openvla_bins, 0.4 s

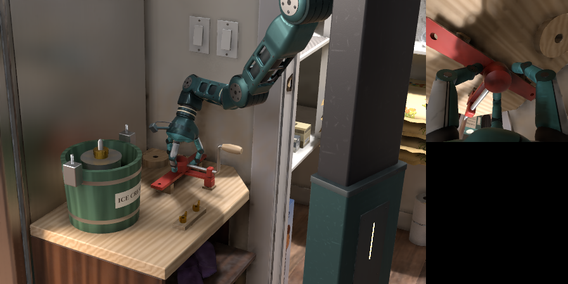R -104 64 2094, -11 87 48, 37 -41 83, 61, tips 0 -38 152, 34 20 153, -34 19 153. Base. Camera 941, 2 -92 -39

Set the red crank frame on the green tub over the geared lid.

128 129 128 128 128 128 76 128 132 127 121 124 127 133 125 127 128 128 128
